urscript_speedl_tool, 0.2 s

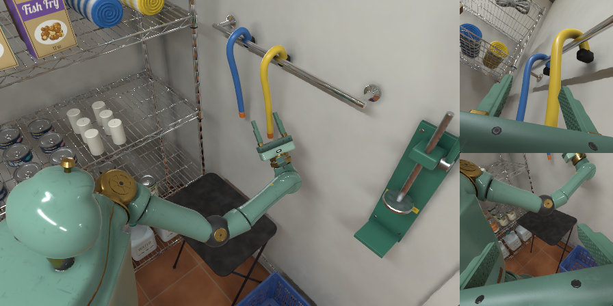R -53 675 208, -3 40 92, 100 -3 4, 110. L 120 674 835, -37 -71 60, 92 -19 34, 65. Camera 1826, 1 70 71, 100 -1 0

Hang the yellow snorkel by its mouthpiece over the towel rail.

speedl(in_tool([0.000, 0.000, 0.000, 0.00, 0.00, 0.00]), a=5) # right
rq_move(0) # right
speedl(in_tool([-0.025, -0.180, -0.115, -0.03, -0.01, -0.01]), a=5) # left
rq_move(89) # left
